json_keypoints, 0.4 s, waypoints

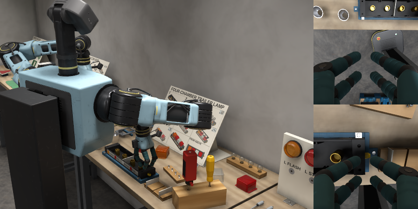R 367 -49 938, 4 -7 -100, -25 -97 6, 13, tips 19 -15 131, 19 14 130, -19 15 131, -19 -15 131. L 330 264 1195, 0 -1 -100, -25 -97 1, 14, tips 19 15 131, 19 -15 131, -19 -14 131, -19 15 131. Base. Camera -641 -935 1666, 73 60 -33, 63 -77 -1
{"right": {"points": [362.0, -40.7, 1058.0, 370.7, -33.0, 937.4, 362.5, -65.1, 939.3], "thumb": [18.6, -15.1, 131.0], "index": [18.6, 14.3, 130.5], "middle": [-18.6, 14.6, 130.7], "ring": [-18.6, -14.5, 130.7]}, "left": {"points": [329.6, 265.1, 1315.1, 325.5, 247.8, 1195.2, 334.1, 280.6, 1195.0], "thumb": [18.6, 15.0, 130.7], "index": [18.6, -15.1, 130.6], "middle": [-18.6, -14.5, 130.9], "ring": [-18.6, 15.2, 130.6]}, "base": [0.0, 0.0, 0.000]}

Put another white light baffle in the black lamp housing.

{"right": {"points": [312.1, -170.1, 1066.9, 323.7, -172.5, 946.3, 314.8, -205.0, 950.9], "thumb": [18.6, -14.4, 131.0], "index": [18.6, 14.4, 130.4], "middle": [-18.6, 14.7, 130.6], "ring": [-18.6, -14.1, 130.7]}, "left": {"points": [329.4, 263.9, 1315.4, 325.2, 246.8, 1195.5, 333.9, 279.8, 1195.3], "thumb": [18.6, 15.3, 130.3], "index": [18.6, -15.5, 130.7], "middle": [-18.6, -15.6, 130.8], "ring": [-18.6, 15.5, 130.7]}}
